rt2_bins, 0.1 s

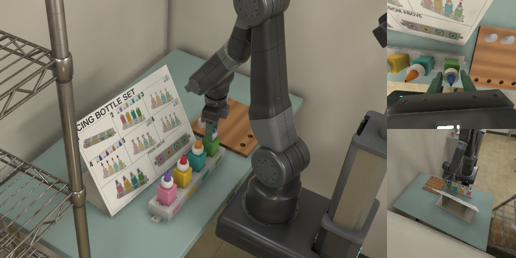R 337 -142 126, 0 0 -100, 18 -98 0, 44. Base. Camera -210 1024 1242, 35 -67 -65, -86 -51 6

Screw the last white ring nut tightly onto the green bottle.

0 128 128 128 128 128 168 154 128 128 128
